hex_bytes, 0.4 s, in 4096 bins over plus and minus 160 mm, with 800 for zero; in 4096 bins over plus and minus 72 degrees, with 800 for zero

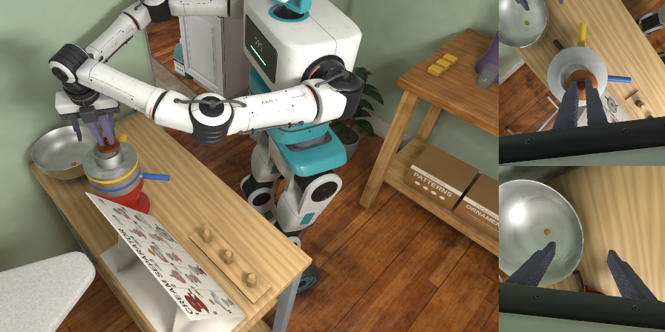R -488 876 917, -11 99 -3, 95 11 30, 92. L -354 687 704, -2 98 18, 98 -2 22, 12. Base. Camera 1001, 2 74 67, 100 -3 0

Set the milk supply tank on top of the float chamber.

80080080080080080047A84878C8448018077F3FFF800800800
